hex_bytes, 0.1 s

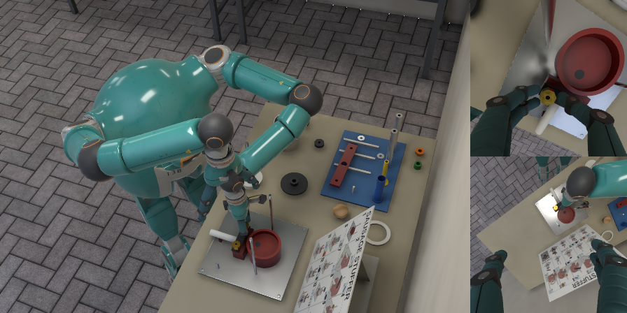R -114 1012 711, 0 100 0, 79 0 61, 126, tips 0 -75 146, 12 74 147, -12 74 147. L -105 1381 868, 7 100 0, 6 0 -100, 25, tips 0 22 145, 12 -20 147, -12 -20 147. Base. Camera 1463, -7 77 63, 100 10 0

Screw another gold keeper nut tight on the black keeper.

8008008008008008000008008008008008008008008008008067FB8017ED81A538CCA800800800800800800800800800800800800
